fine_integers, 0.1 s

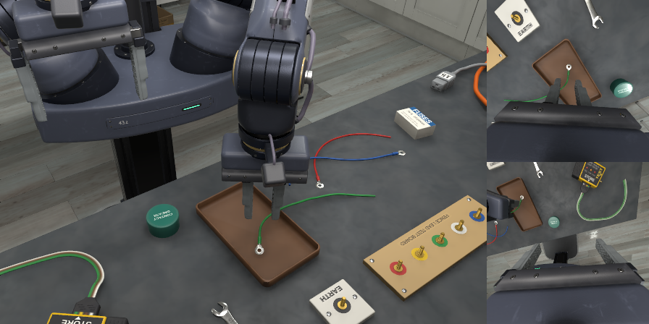R 424 -138 258, 0 0 -100, 0 -100 0, 110. L 522 51 80, 0 0 -100, -44 -90 0, 28. Camera 934 -165 567, -69 31 -65, 40 91 1
42357,-13790,25831,-31412,4,37,11000,52191,5119,7981,30588,-7027,68,2755

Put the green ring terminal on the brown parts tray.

42374,-13801,25822,-31416,4,19,11000,52154,5018,11621,30589,-7044,12,2755
